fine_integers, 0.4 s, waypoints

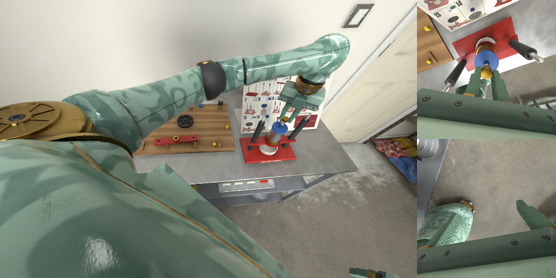R 351 -449 753, 0 0 -100, 0 -100 0, 110. L 566 57 1025, -1 0 -100, 17 -99 0, 20. Base. Head 40 55. Camera 112 46 1391, 44 37 -82, 64 -77 0
35127,-44895,75306,-31400,-12,74,11000,56558,5653,102508,31264,2691,-84,2042,0,0,0,6952,9540

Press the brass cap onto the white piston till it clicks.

35118,-44864,75326,-31400,-12,73,11000,56723,5802,101606,31244,2693,95,938,8,-17,-2,6947,9540
